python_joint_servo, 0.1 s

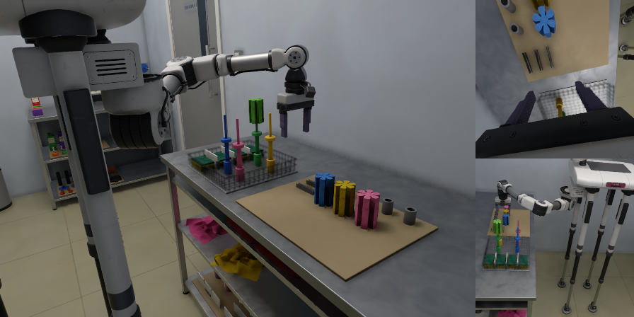R joints -56 103 82 104 77 95 40, 725 21 203, 1 1 -100, -100 0 -1, 78. Torso joints 627. Base. Camera 66 -739 471, 47 81 -33, 85 -52 -5
arm.servo_j([-0.973, 1.792, 1.436, 1.816, 1.337, 1.651, 0.706])
arm.gripper.move(0.078)
torso.move(0.627)
base.move(0.000, 0.000, 0.000)

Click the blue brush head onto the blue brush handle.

arm.servo_j([-0.870, 1.774, 1.478, 1.847, 1.358, 1.604, 0.582])
